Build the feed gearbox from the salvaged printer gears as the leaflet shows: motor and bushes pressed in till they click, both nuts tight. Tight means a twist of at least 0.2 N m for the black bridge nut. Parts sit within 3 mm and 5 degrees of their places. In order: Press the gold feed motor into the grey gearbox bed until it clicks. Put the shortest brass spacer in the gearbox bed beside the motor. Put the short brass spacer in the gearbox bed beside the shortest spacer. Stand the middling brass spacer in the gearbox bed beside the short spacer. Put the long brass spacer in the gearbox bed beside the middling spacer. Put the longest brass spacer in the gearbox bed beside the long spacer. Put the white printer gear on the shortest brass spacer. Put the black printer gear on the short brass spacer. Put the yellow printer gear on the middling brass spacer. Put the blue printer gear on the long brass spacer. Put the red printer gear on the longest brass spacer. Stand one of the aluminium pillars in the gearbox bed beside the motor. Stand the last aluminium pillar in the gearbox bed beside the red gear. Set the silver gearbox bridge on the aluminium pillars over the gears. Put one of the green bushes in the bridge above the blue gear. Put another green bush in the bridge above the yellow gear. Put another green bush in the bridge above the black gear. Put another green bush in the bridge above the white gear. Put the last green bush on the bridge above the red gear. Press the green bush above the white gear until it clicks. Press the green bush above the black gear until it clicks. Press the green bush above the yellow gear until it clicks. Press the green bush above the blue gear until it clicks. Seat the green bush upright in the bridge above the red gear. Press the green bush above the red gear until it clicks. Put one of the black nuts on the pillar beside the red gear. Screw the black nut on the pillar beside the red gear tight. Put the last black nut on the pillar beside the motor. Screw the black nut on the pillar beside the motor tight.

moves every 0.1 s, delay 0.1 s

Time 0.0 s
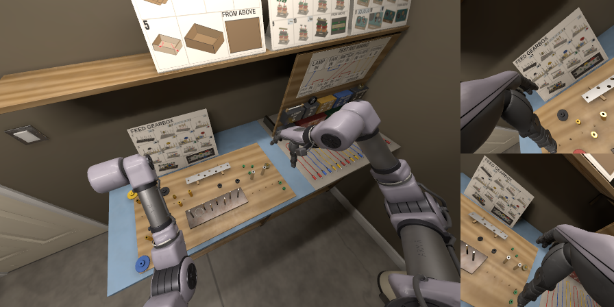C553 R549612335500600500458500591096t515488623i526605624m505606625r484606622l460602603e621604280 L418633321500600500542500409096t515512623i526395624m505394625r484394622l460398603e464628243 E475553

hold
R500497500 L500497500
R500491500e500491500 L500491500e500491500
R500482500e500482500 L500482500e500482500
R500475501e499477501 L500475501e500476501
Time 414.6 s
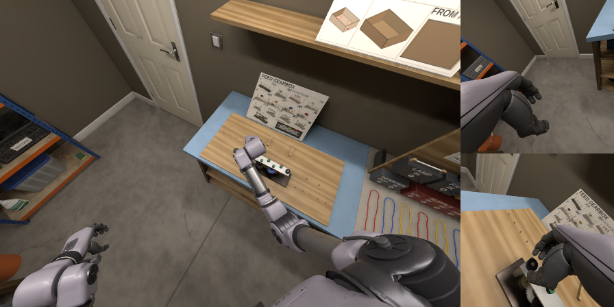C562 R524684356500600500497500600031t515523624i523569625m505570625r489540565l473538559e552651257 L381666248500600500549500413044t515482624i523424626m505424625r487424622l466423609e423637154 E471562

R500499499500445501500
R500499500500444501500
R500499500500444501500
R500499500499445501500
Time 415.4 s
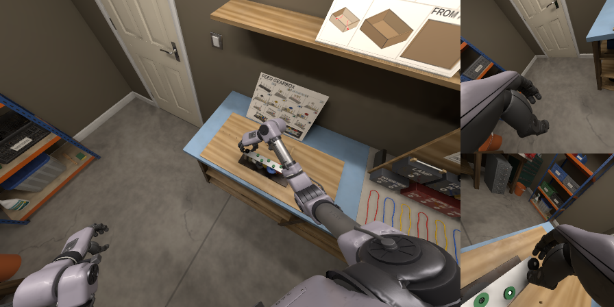C562 R524684355501600501400501496031t515523624i523569625m505570625r489540566l473537559e571641283 L381666248500600500549500413044t515482624i523424626m505424625r487424622l466423609e424638154 E471562

R499503500499466501500
R500507500
R501507499499497500500
hold
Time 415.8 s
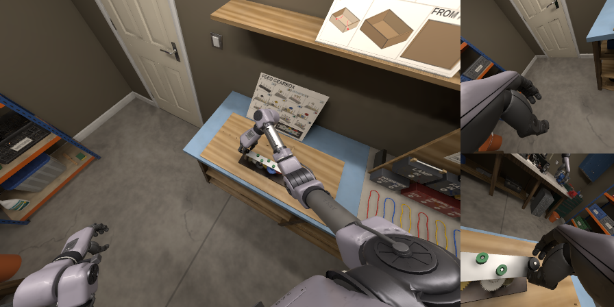C562 R524686355500600500414500450031t515523624i523569625m505570625r489540566l473537559e562633293 L381666248500600500549500413044t515482624i523424626m505424625r487424622l466423609e424638154 E471562

R499500500
hold
hold
hold
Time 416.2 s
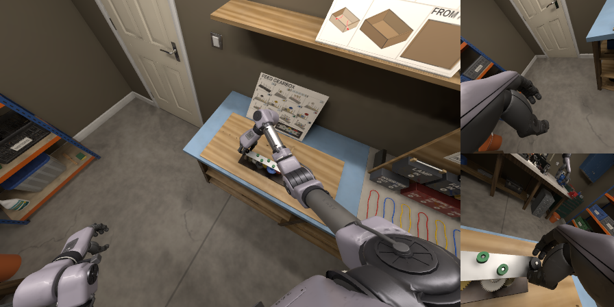C562 R524686355500600500414500449031t515523624i523569625m505570625r489540566l473537559e561633293 L381666248500600500549500413044t515482624i523424626m505424625r487424622l466423609e424638154 E471562

R500500500500501500500t500502500i500498500m500497500
R500500500500502500500t500506500i499495500m500495500
R501500500500501500500t500509500i499492500
R500500500500499500500t500503500i500497500m500495500
Ri500496500m500495500
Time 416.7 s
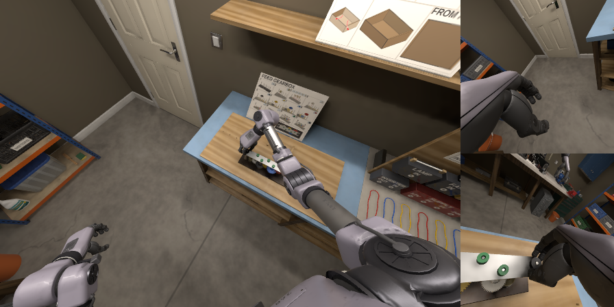C562 R524686355500600500413500450021t515529624i522564625m505566625r489540566l473537559e562633293 L381666248500600500549500413044t515482624i523424626m505424625r487424622l466423609e424637154 E471562

R499500500500503500500t501502500i500499500m500498500
R500500500500522500500t501510498i500496499m500497498r500500498l500500498
R500500501500542500500t501513497m500497498r500500497
R500501499500553500500i500495499m500496498l500500497
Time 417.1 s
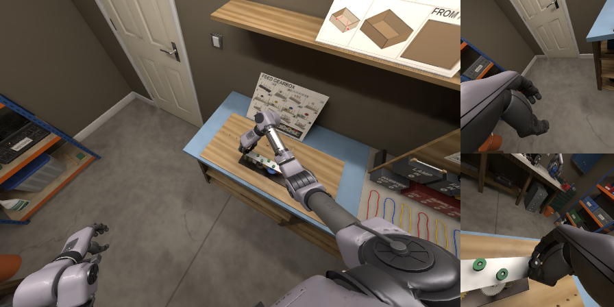C562 R524686355500600500405500467019t514529624i522564625m505563625r489540565l473538558e564635291 L381666248500600500549500413044t515482624i523424626m505424625r487424622l466423609e424638154 E471562

R499500500500556500500t502512496i499493498m500495498r500500497
R499500500500555501500t502513496i499492498m500494498r500500497l500500498
R499500500501556501500t503514495l500500498
R500500501501556500500t503516495i499491497m500493497r500500497l500500498
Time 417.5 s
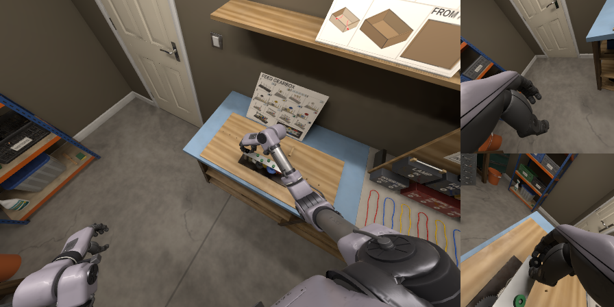C562 R524686355500600499410500543018t514530624i522564625m505563625r489540561l473538556e573645274 L381666248500600500549500413044t515482624i523424626m505424625r487424622l466423609e423637154 E471562

R500500501501557500500m500493498l500500498
R500500501501556500500
R500500501500556499500m500494498r500501498l500501498
R500500501500556499500
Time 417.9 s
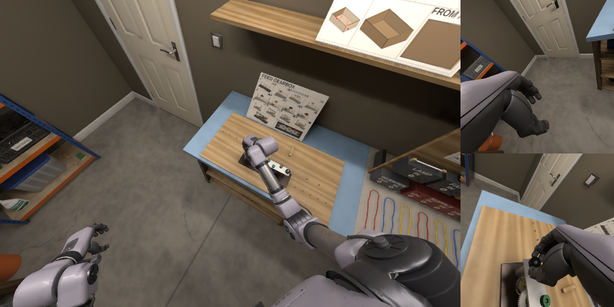C562 R524686356499600500468500595017t515530624i522564625m505562625r489540559l473538554e563651259 L381666248500600500549500413044t515482624i523424626m505424625r487424622l466423609e424638154 E471562

R500500502500556499500
R500500501500556498500m500495498r500501499l500501499
R501500501500556498500
R501500501500555499500
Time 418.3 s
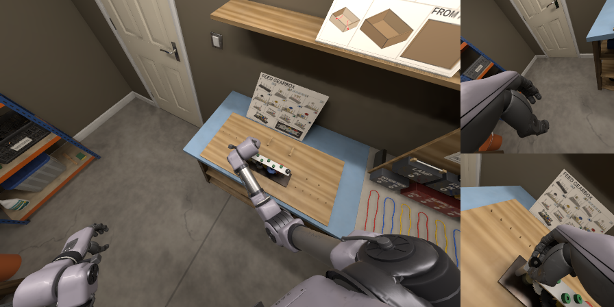C562 R524687356499600500544501590017t515530624i522563625m505562624r488542557l473539552e545650258 L381666248499600500549500413044t515482624i523424626m505424625r487424622l466423609e424638154 E471562

R501500501500556499500
R502500501499555499500r500501499l500501499
R502500501499556499500
R502500501499556499500
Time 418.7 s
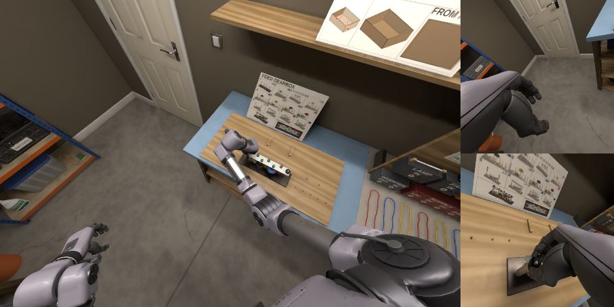C562 R524687356498600501595501532017t514530624i522563625m505561624r488543556l472540551e533642270 L381666248499600500549500413044t515482624i523424626m505424625r487424622l466423609e424638154 E471562

R502499500499552499500
R502499500498534499500
R502499500498514499500
hold
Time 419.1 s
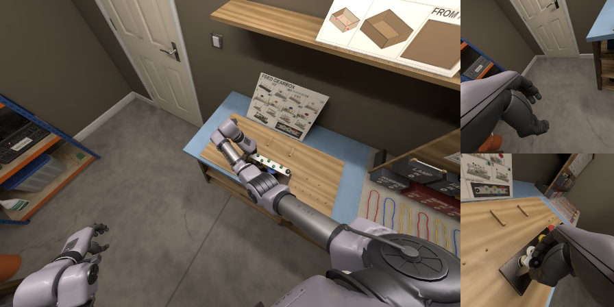C562 R524687356500600500597501474017t514530624i522563625m505562624r488543556l472540551e528629286 L381666248500600500549500413044t515482624i523424626m505424625r487424622l466423609e424638154 E471562

hold
R502500500500499500500t503513497i499494499m500497499
R502499500500498500500t501504499i500498500m500499500
R502497500t500499500i500501500m500501500
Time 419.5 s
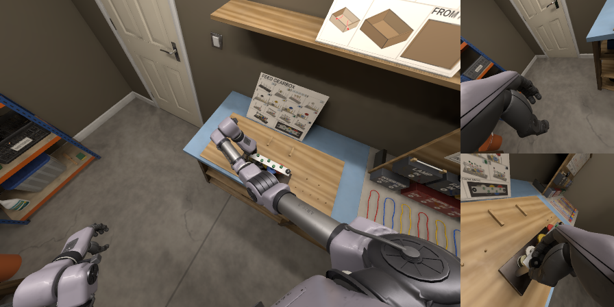C562 R524687356499600500596501473018t514529624i522563625m505562624r488543556l472540551e528628287 L381666248500600500549500413044t515482624i523424626m505424625r487424622l466423609e424638154 E471562

R502494500500495500500
R501493501500476500500i500501500m500501500
R500496500500455500500t500501500i500502500m500501500
R499500499500445499500t500498500i500504500m500504500r500500501
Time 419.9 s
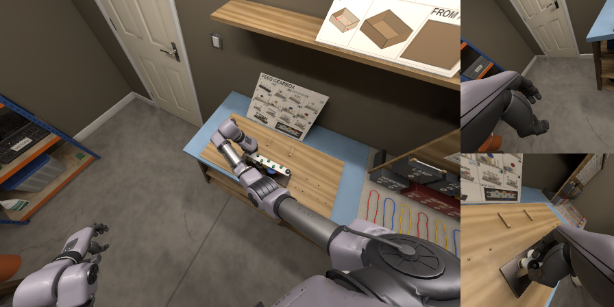C562 R524684356499600500600501496020t514528624i522564625m505563625r488543556l472540551e529632283 L381666248500600500549500413044t515482624i523424626m505424625r487424622l466423609e424638154 E471562

R499500499500442499500t500496500i500505500m500506500r500498504l500499503
R499500500501442500500
R500500499501442500500t501498500r500499505l500499504
R500500499501441500500i500501500m500502500r500499505l500499504
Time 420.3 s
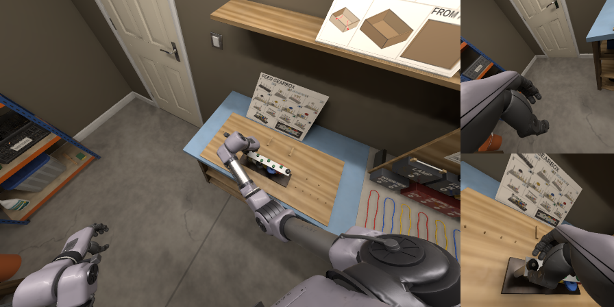C562 R524684356499600499571501570029t514524624i522569625m505568625r488541559l473539553e536644266 L381666248500600500549500413044t515482624i523424626m505424625r487424622l466423609e424637154 E471562

R500500500501441500500i500501500r500499505l500499504
R499500500501440501500r500499504l500499504
R499499499501441501500
R499499499501441501500
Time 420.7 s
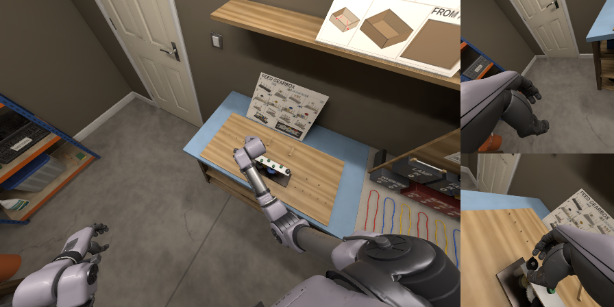C562 R524684356500600499495501600031t515524624i523570625m505570625r489540565l473538558e550651257 L381666248500600500549500413044t515482624i523424626m505424625r487424622l466423609e423637154 E471562

R500499500501442501500r500500501
R500500500500442501500
R500499499499442501500
R500499499499442501500
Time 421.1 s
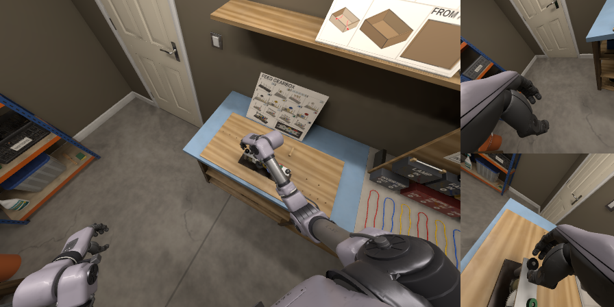C562 R524685355501600501423501564031t515524624i523570625m505570625r489540566l473538559e569649265 L381666248500600500549500413044t515482624i523424626m505424625r487424622l466423609e423637154 E471562

R501499500499441502500
R501499501499441502500
R500499501499445501500
R499503500499464501500
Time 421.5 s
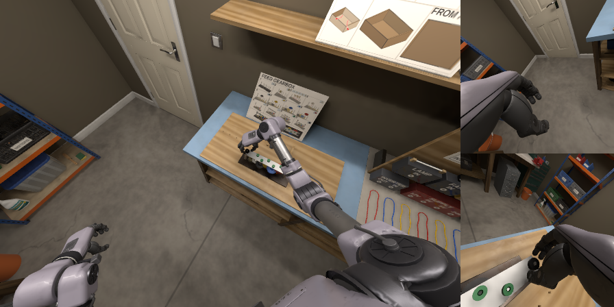C562 R524684355501600501401501488031t515524624i523570625m505570625r489540566l473538559e572641282 L381666248500600500549500413044t515482624i523424626m505424625r487424622l466423609e424638154 E471562

R499507499
R500507499
R500503500500500500500
hold
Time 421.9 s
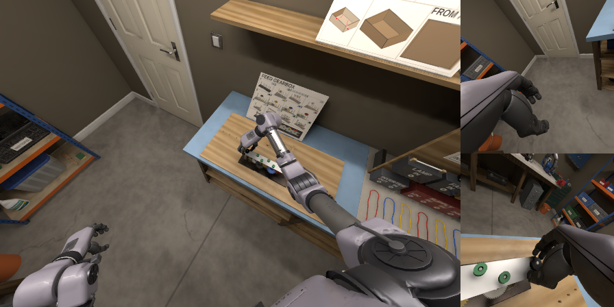C562 R524687355500600500406500466031t515524624i523570625m505570625r489540566l473538559e566636289 L381666248500600500549500413044t515482624i523424626m505424625r487424622l466423609e424638154 E471562

hold
R500499500500501500500t500501500i500499500
R500499500500502500500t500504500i500496500m500496500
R500500500500501500500m500493500
R500500500500499500500t500504500i500496500
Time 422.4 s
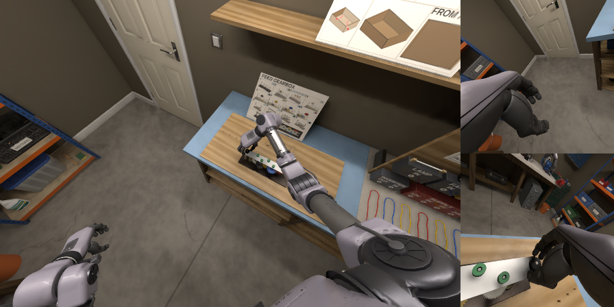C562 R524686355500600500406500467029t515525624i522569625m505569625r489540566l473538559e566637289 L381666248500600500549500413044t515482624i523424626m505424625r487424622l466423609e424638154 E471562

R500500500t500503500i500496500
R500500500500503500500t500501500i500496500m500496500
R500500500500523500500t500499500i500496500m500501500
R500500500500545500500t501506498i500499499m500498499r500500499
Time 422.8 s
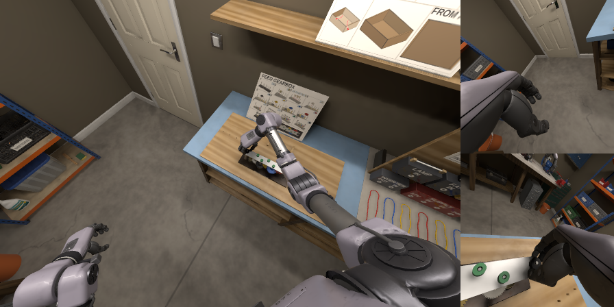C562 R524686355500600500405500468021t515528624i522564625m505564625r489540566l473538559e566637289 L381666248500600500549500413044t515482624i523424626m505424625r487424622l466423609e424638154 E471562

R500501499500556500500t501513497i500496498m500496498r500500497l500500498
R500500500500559500500t502517496i500494498m500492497
R500500501500560501500t501514496i499493498m500491497r500500497l500500497
R500500502501559501500i499492498m500490497r500500497
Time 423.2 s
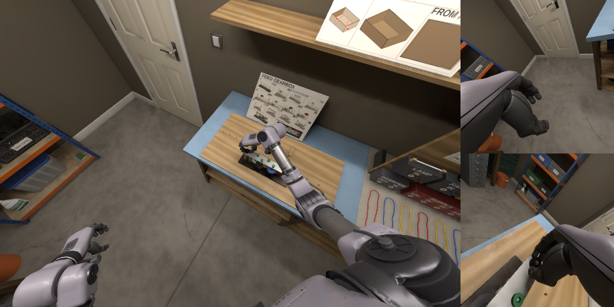C562 R524687355501600499407501537018t515531624i522563625m505565625r489540564l473538558e573645273 L381666248500600500549500413044t515482624i523424626m505424625r487424622l466423609e424637154 E471562

R500500502501559500500l500500498
R500500502501559499500m500491497r500500497l500500498
R501500501500559499500t500514496r500501497l500500498
R501500501500559499500
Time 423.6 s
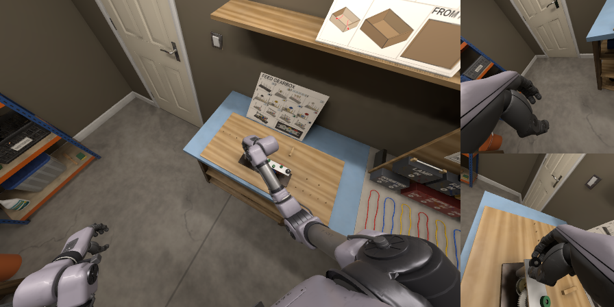C562 R523687356499600499465500594017t516530624i522562625m505563625r489540561l473538555e561651259 L381666248500600500549500413044t515482624i523424626m505424625r487424622l466423609e424638154 E471562

R502500501500559498500i500494498r500501497l500501498
R502500501500558498500
R502500501500559499500
R503500500500558499500m500493497r500501499l500501498
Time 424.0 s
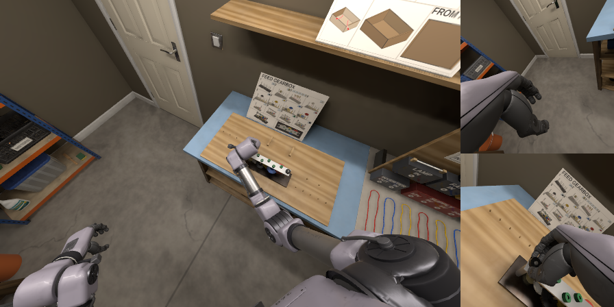C562 R523687356499600500547501588017t516530624i522562625m505563625r488541557l473539553e542649259 L380666248499600500549500413044t515482624i523424626m505424625r487424622l466423609e424638154 E471562

R502500500499559499500
R502500500499558499500
R503499499499557499500
R503499499499553499500
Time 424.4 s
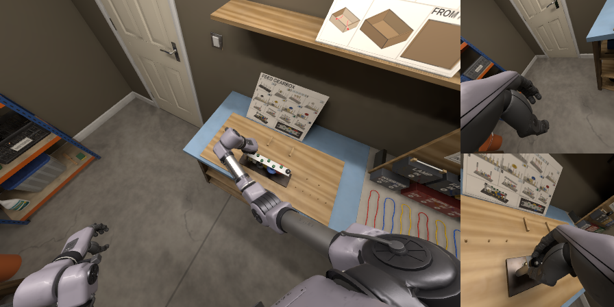C562 R524687356499600500597501523017t516530624i522562624m505563625r488542556l472540551e531638275 L381666248499600500549500413044t515482624i523424626m505424625r487424622l466423609e424638154 E471562

R502499499499536499500
R502499499500515500500t500516495r500501500l500501500
hold
hold
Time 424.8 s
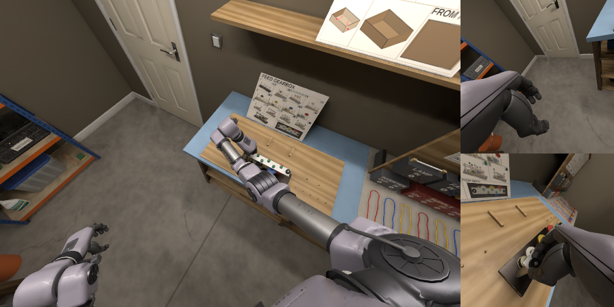C562 R524686356500600501596500472018t515529624i522561624m505562625r488542556l472540551e527628287 L381666248500600500549500413044t515482624i523424626m505424625r487424622l466423609e424638154 E471562

R501500499499498500500t500513496i500497499m500495498
R501500499499497500500t500504499i500499500m500498500
R501497499t501500500i500501500m500501500
R501494499500495501500t500499500
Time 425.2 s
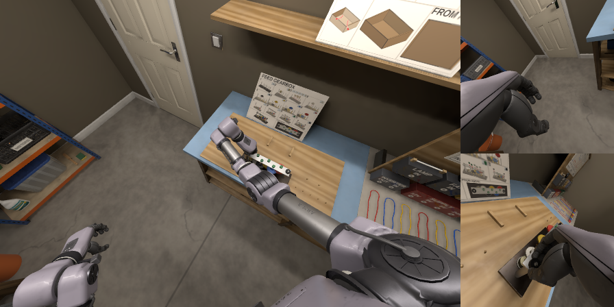C562 R524686356501600500596499473018t515528624i522561624m505562625r488543556l472540551e528628287 L381666248500600500549500413044t515482624i523424626m505424625r487424622l466423609e424638154 E471562

R500494500500477501500i500502500m500502500
R499497500500457501500m500502500
R498500499500445500500t500498500i500504500m500505500r500499502l500499502
R499500500501443500500t500497500i501506501m500506500r500499505l501498505
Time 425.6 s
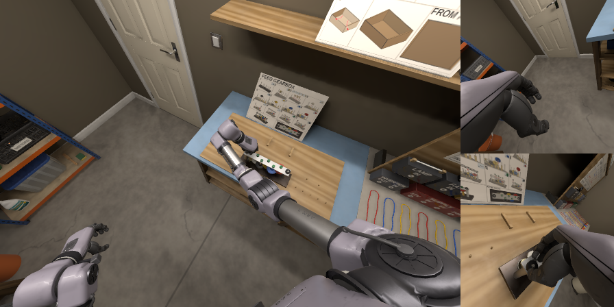C562 R524684356500600500600500504021t515527624i522563624m505564625r488543556l472540551e530635280 L381666248500600500549500413044t515482624i523424626m505424625r487424622l466423609e424638154 E471562

R499500500501442500500t500497500r500499505l501497506
R500500500501443500500i500504501r500499505l500498506
R499500500501443501500r500499505
R499500500501443501500r500499504
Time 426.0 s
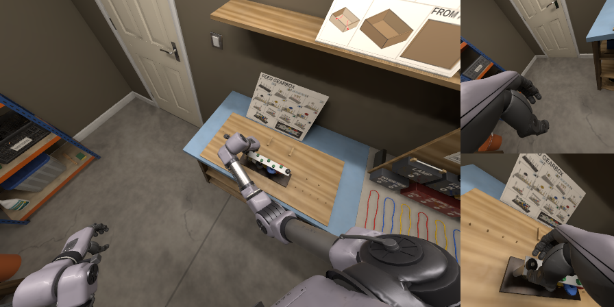C562 R524684356500600499566501575030t515524624i522569625m505570625r488542561l473537557e538646263 L381666248500600500549500413044t515482624i523424626m505424625r487424622l466423609e424637154 E471562

R499499500501443501500i500501500r500499503l500500501
R500499500502442501500
R500498500502442502500
R499499499501442502500
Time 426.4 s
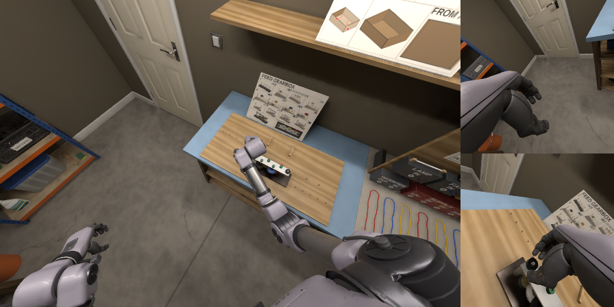C562 R524684356501600499493501600031t515524624i523570626m505570625r489540566l473537559e553651257 L381666248500600500549500413044t515482624i523424626m505424625r487424622l466423609e423637154 E471562

R499498500500443501500
R499498500500443501500
R500498500500442502500
R500498500500443502500
